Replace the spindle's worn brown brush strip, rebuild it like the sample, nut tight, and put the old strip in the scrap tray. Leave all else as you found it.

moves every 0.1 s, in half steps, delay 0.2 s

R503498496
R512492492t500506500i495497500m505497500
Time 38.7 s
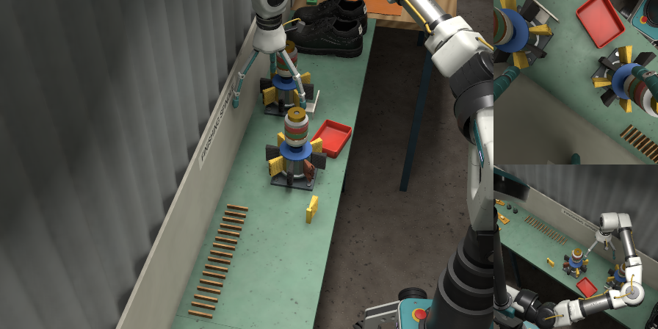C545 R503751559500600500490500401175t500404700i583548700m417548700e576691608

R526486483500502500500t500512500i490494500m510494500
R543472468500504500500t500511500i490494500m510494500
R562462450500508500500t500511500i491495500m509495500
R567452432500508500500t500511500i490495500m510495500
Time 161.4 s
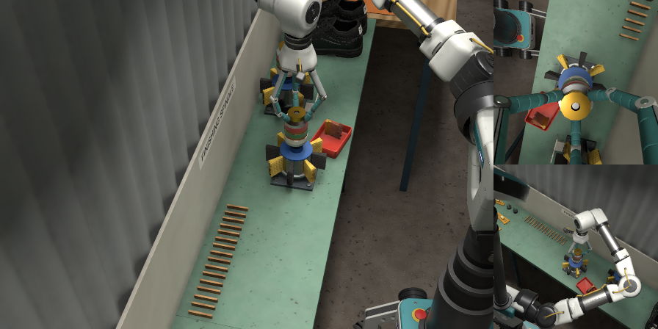C545 R518746533500600501418499557038t500474699i521512699m478513699e567693603

R500496498500640500500
R503496496502640500500e511480498
R503496496502640500500
R503496496502640502500
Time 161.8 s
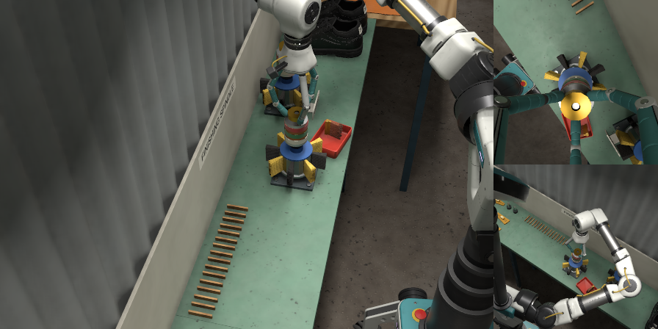C545 R518746533500600501494499600037t500475698i521512699m478512699e569689602

R502496498502640502500e514482501
R502496498500640500500
R503496496500640500500
R503496496502640500500e515478499
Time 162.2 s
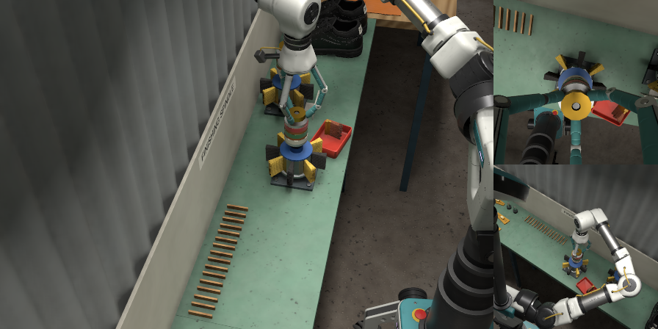C545 R518746533500600501569499572037t500475698i521512699m478512699e571686602

R503496496502640500500
R503496496502640500500
R503496496502640502500e515478497
R503496496502640500500
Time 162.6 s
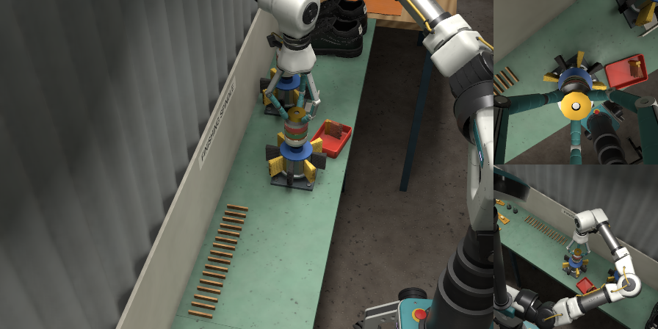C545 R518746533501600501600499498037t500475698i522512699m479512699e573682601

R503496496502640500500
R503498496500640500500e515480497
R503496496502640502500
R503496496502640500500m513492496
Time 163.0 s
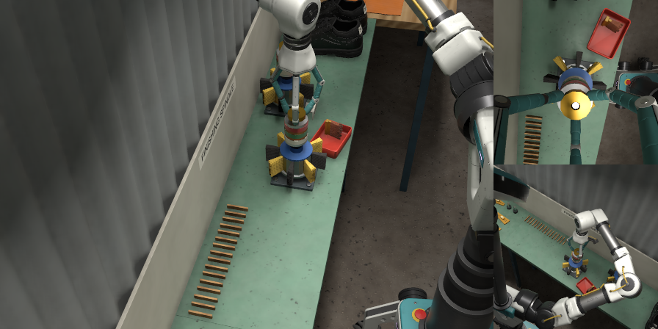C545 R518746533501600500567500426037t500474698i522511699m479512699e575678600

R503496496502636500500e514476493
R503496496500618500500
R503496496500594502500
R503496496500558500500
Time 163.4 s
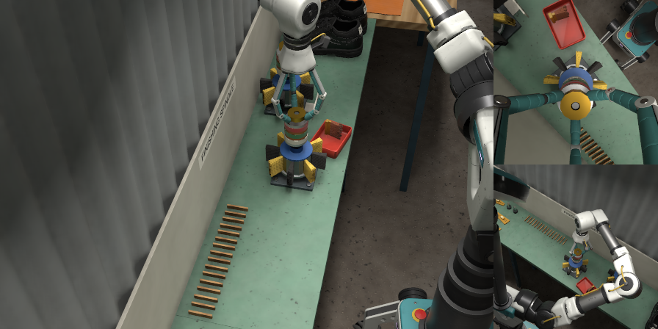C545 R518746533501600500492500400037t500474698i522511699m479512699e577673598

hold
hold
R503496496500502500500
hold
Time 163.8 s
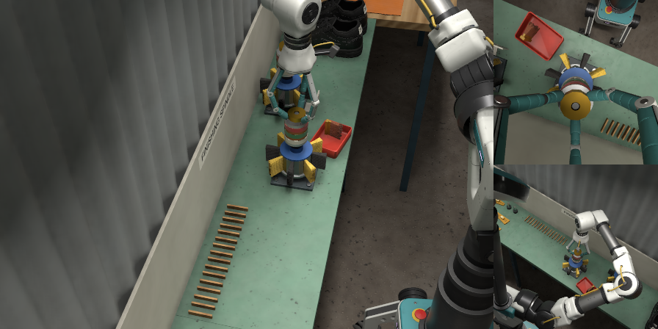C545 R518746533501600500460500408037t500474699i521512699m478512699e578672598

hold
R501496496500494500500t500509498i489494497m510494497
R501496496500482500500t500503499i496498499m504498499
R501496496500456500500t500499500i501500500m500501500
R501496496500428500500t500499500i501500500m499501500e494516507
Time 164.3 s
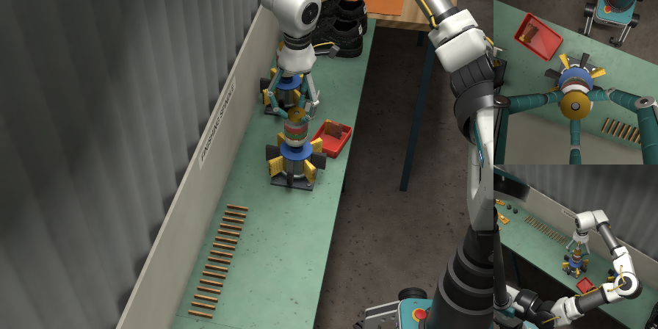C545 R518746533501600500461500408037t500474699i521512699m478511699e578672598

R501498494500408500500t500499500i502501500m499502500
R501498494500398500500t500498500i502501500m498502500
R501498494500396500500t500494500i506503500m495504500
R501498496500396500500t500490500i508505500m492505500e490522508
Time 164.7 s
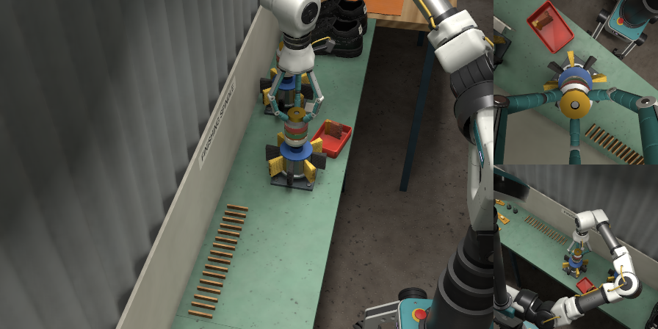C545 R518746532501600500501500400042t500472699i523513699m476513699e576675599

R501498496500396500500t500491500
R501498496500398500500t500497501
R501498496500406500500
R501498496500420500500i501501501
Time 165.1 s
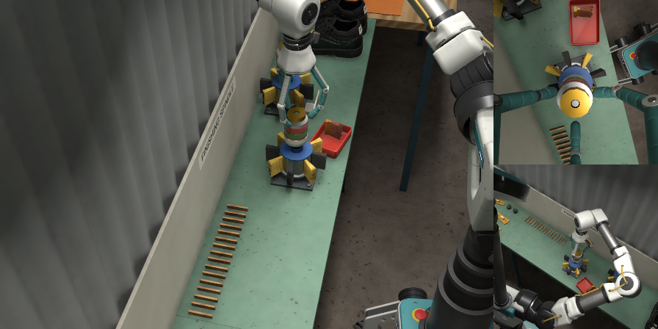C545 R518746532501600500552500415060t500462699i531518699m469517699e575677599

R501498496500446500500m500501501e497510504
hold
hold
hold
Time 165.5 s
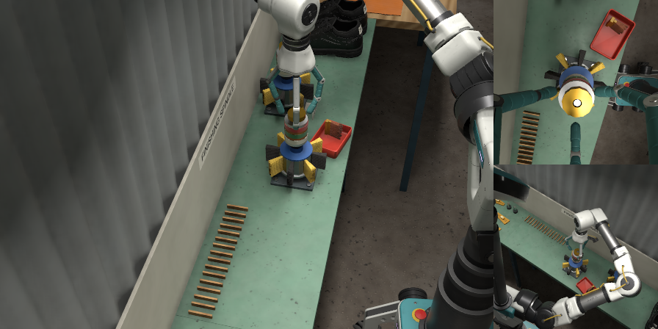C545 R518746532501600501587500451062t500462700i532519700m468519700e573680600

hold
Rt500506500i495497500m505497500
Rt500512500i490494500m510494500
R501496496500502500500t500512500i489493500m511493500
Rt500513500i489493500m511493500
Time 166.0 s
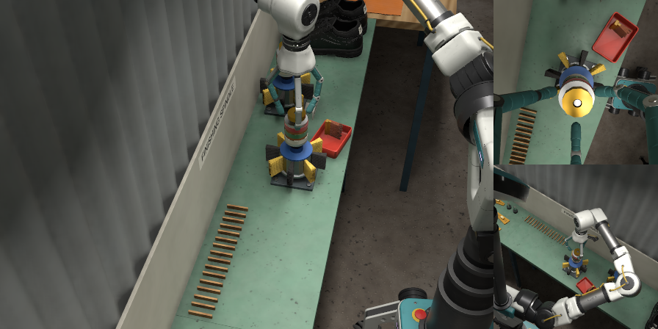C545 R518746532501600501588500453059t500464700i531518700m469518700e573680600

R501498496t500505498i491495497m507496497
R501498496500504500500t500516494i476487491m518490492
R501498496500514500500t500527489i461478482m530483485
R501496496500526502500t500533487i455474478m536480482
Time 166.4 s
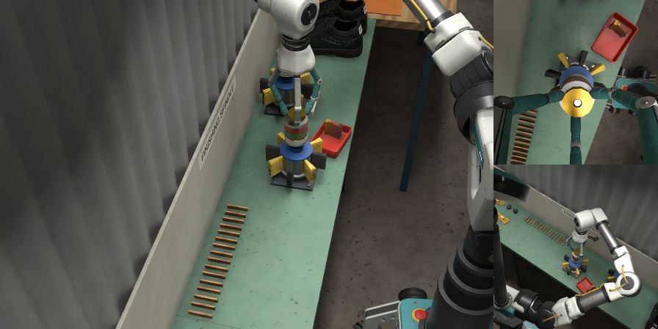C545 R518746532501600501588499452037t500475700i526515700m482510699e573680600

R501496496500540502500t500531488
R501496496500552502500i456473478
R500496498500560500500m536482483
R500496498502564500500i457473479e508488500
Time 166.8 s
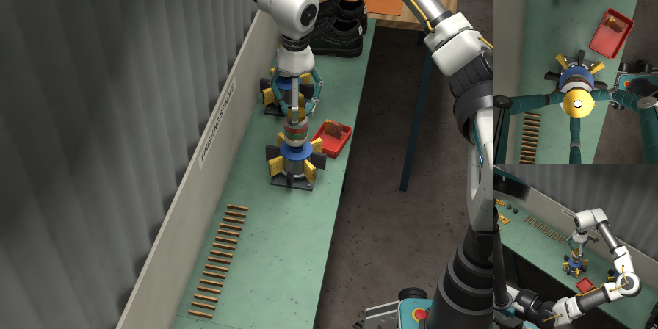C545 R517746532501600500579500439034t500477698i524515700m483509698e573679600

R500494498502564500500
R500494498502566502500
R500496498500568502500
R500496498500566502500i457472479m537483483
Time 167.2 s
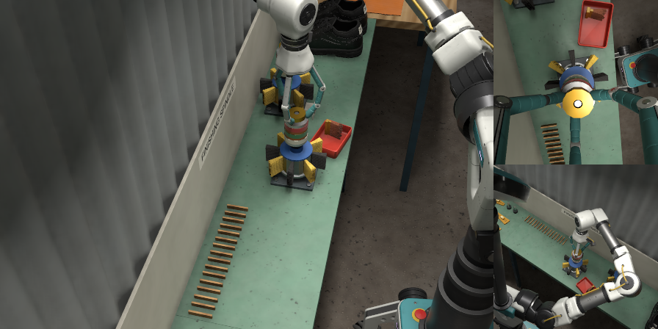C545 R517746532501600501552500414034t500477698i524515700m483509698e574677599

R501496496500548500500
R503496496502526500500
Ri454477479m533481484
hold
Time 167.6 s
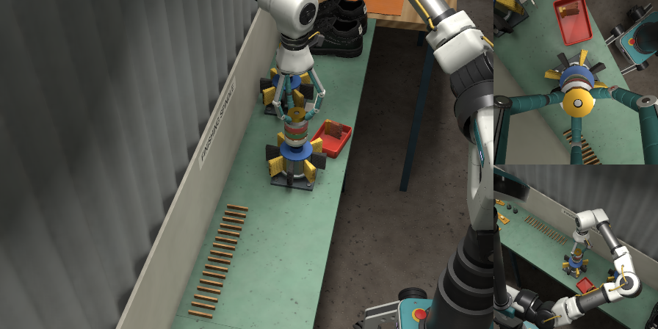C545 R517746532501600500520500402034t500477698i527512700m486511698e575676599

Ri452479479m531480485
R505496497500504500500
R505496497500514500500
R505496497500528500500i451480479e510494502
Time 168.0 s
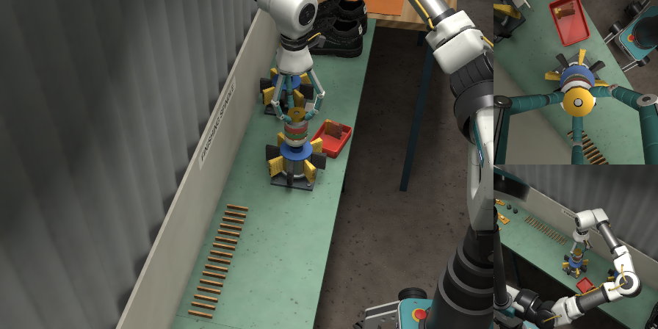C545 R517746532501600500518500402035t500477698i528512700m486511698e575676599

R506496499500544500500m530479485
R506496499502552500500t501530489i449482479m528477485
R509496498502540500500t501530489i447485478m526475485
R511494496502524500500t501530489i444488478m523473486
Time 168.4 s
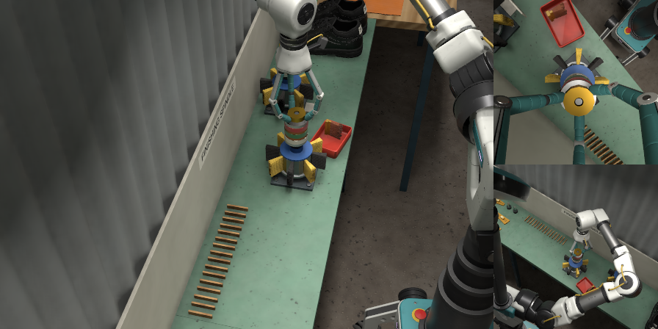C545 R516746533500600500498500400036t500478698i532509699m490514697e576674598

Rt501529489i441491478m520471486
Rt501530489i442492478m520469486
Rt501529489i446492477m527465482
R497496495500506500500t501529490i447493478m529464482
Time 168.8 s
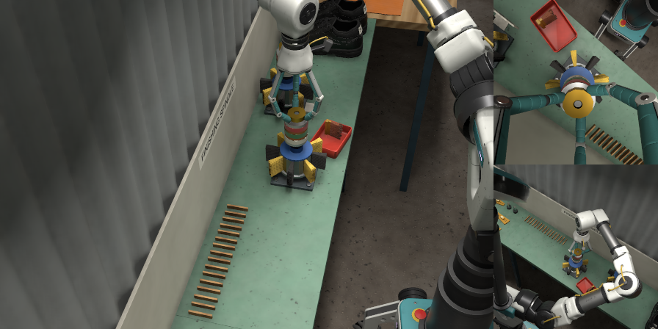C545 R517746533500600500489501401035t500478698i527508699m485517698e577674598

R499496496500516500500t501529490i446494478m528463482
R499496496500528500500t501529489i445496477
R499496496500540500500t501529489i444497477m526462481
R498496498500544500500t502529489i443499477m525460482
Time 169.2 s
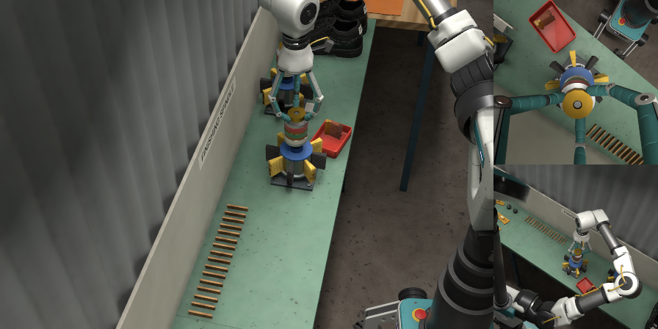C545 R517746533501600500485501401035t500478698i527507699m486517698e576674598

R500496500500534500500t502531489i454485480m523460482
Rt501533488i493473494m519466486
Rt500533488i505481503m532500488
Rt500530490m529504492
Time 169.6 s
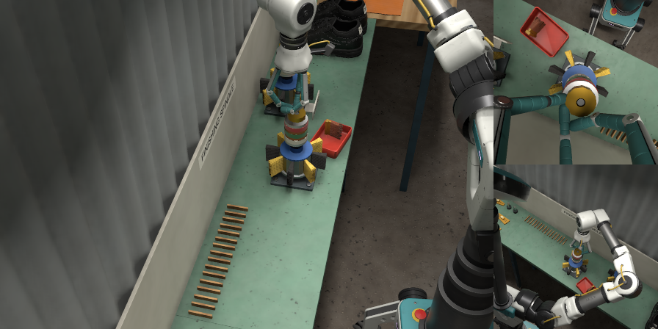C545 R517746535501600500464500407025t500484696i478504682m493484690e577673598

Rt500527491i501490500m525505493
R504496482t500525492i503492501m521502494
R504496482500498500500t500513496i514498506m511508499
Rt500491501i536511512m488521506
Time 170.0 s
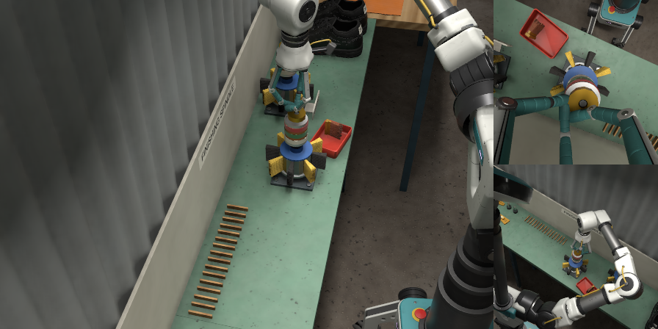C545 R517746535500600500463500407020t500484697i483501687m493485691e577672598

R504498482t500476502i549523513m471531508
Rt500474501i552524512m468534507
Ri550524509m480524502
R504510501t500496500i545521507m494509500
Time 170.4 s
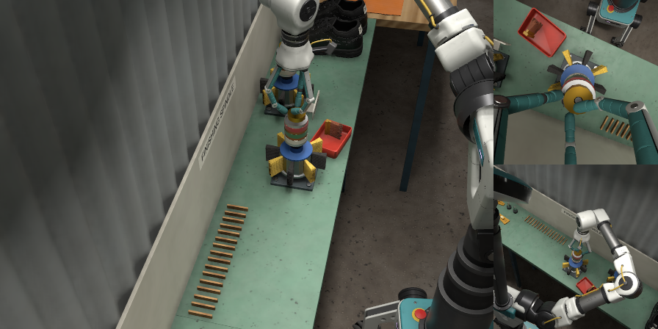C545 R517744532500600500463500407046t500461700i511509692m468514699e577671597

R505498503i544520506m501502500
R508480502i529512503
R511448498i490495500m502498500e517482497
R522436492i480491500m501499500
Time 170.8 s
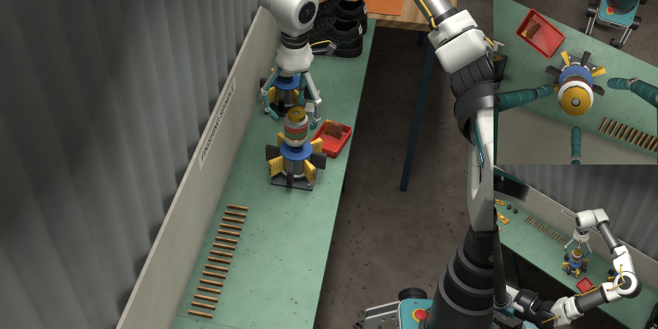C545 R517744533501600500464500407089t500457700i558531700m462522699e577672598

R544436485i483492500
R566438479
R581448476
R583456477
